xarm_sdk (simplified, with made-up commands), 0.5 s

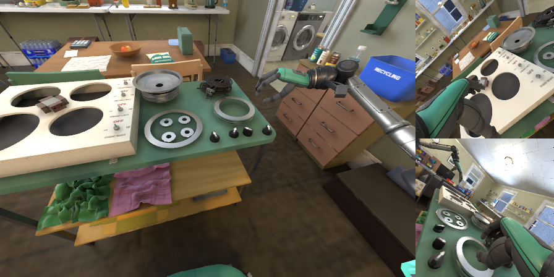R 618 -298 923, 21 54 -81, 37 73 58, 26, tips 15 27 124, 21 67 125, 4 67 126, -12 68 122, -28 70 109. L 516 379 1025, 0 0 -100, -100 0 0, 96, tips 15 12 123, 21 -106 124, 4 -106 125, -13 -107 122, -28 -104 102. Base. Head -10 33. Camera 191 -17 1195, 67 -14 -73, -17 -99 4
right.set_servo_cartesian([618.1, -298.0, 922.5, 144.5, -2.9, 155.0])
right.set_gripper_position(227)
right.move_thumb(14.8, 26.6, 124.2)
right.move_index(21.0, 67.3, 125.4)
right.move_middle(4.1, 67.2, 125.6)
right.move_ring(-12.4, 67.8, 121.7)
right.move_little(-27.8, 70.3, 109.4)
left.set_servo_cartesian([515.6, 378.6, 1025.4, 179.9, 0.1, -90.0])
left.set_gripper_position(850)
left.move_thumb(15.0, 12.0, 123.1)
left.move_index(21.1, -105.7, 124.2)
left.move_middle(4.0, -106.2, 125.3)
left.move_ring(-12.5, -106.9, 121.5)
left.move_little(-28.1, -104.4, 102.2)
base.move(0.0, 0.0, 0.0)
head.move(-9.9, 33.0)

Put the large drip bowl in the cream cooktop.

right.set_servo_cartesian([619.0, -296.7, 922.3, 144.6, -2.9, 155.0])
right.set_gripper_position(226)
right.move_thumb(14.8, 26.3, 124.3)
right.move_index(20.9, 66.9, 124.9)
right.move_middle(4.1, 67.1, 125.7)
right.move_ring(-12.4, 68.0, 121.7)
right.move_little(-27.7, 70.1, 109.4)
left.set_servo_cartesian([516.8, 379.8, 1023.9, 179.8, 0.0, -90.0])
base.move(79.9, 91.5, 2.6)
